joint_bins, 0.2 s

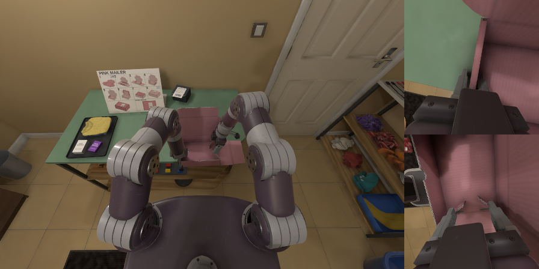R joints -9 54 16 86 32 26 -117, 498 -75 823, -1 23 -97, 99 10 2, 77. L joints -14 48 42 88 32 -26 -17, 479 140 761, 43 13 -89, 5 -99 -12, 21. Torso joints 738. Base. Head 0 54. Camera 33 -4 1606, 57 0 -82, 0 -100 0

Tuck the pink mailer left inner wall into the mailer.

128 128 128 128 128 128 128 211 128 128 128 128 129 128 127 50 128 128 128 128 128 128
